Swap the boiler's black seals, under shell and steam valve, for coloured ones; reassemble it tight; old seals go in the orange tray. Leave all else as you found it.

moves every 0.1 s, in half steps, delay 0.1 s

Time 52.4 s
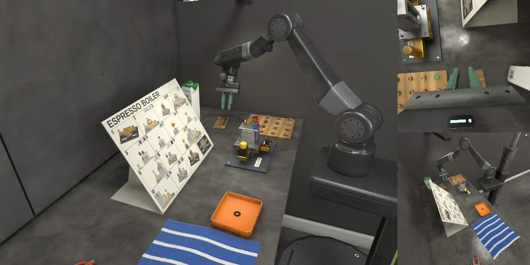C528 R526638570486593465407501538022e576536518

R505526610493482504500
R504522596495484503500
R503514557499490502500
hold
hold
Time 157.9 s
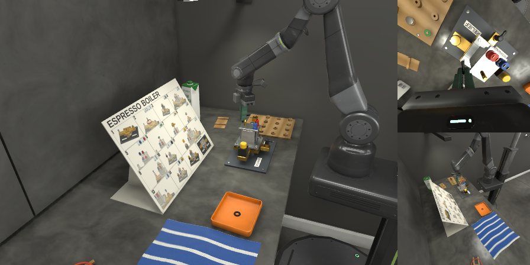C528 R541633526499600500529500404004e591511480

hold
R502500500500450500500
R502500500500400500500
R500500500500380500500
R500500500500380500500
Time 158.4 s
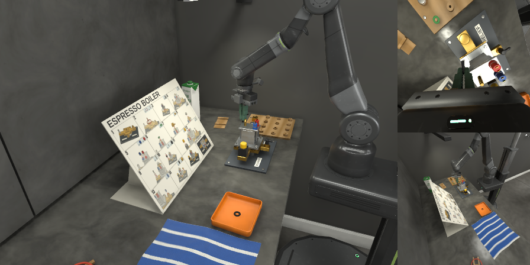C528 R541633526499600500569500427004e591511481

R500500500502380500500
R502500500500380500500
R502500500500380500500
R501500498500380500500
R500500498502380500500
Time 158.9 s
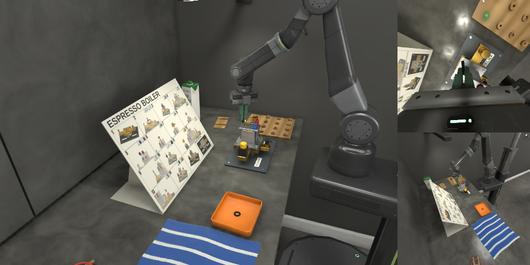C528 R541633526500600499596501529004e590511481

R500500498500380500500
R502500500500380500500
R501500498500380500500
R501500498500378500500
R501500498500378500500
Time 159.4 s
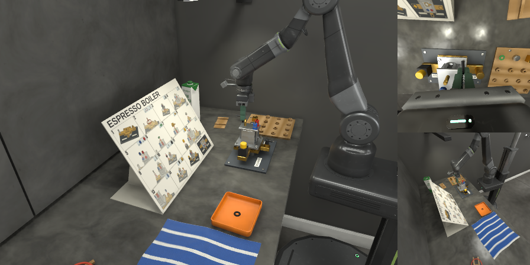C528 R540633526500600500517500598004e590511481

R501500498500380500500
R501500498500380500500
R501500498500380500500
R502500500500380502500
R502500500500380502500
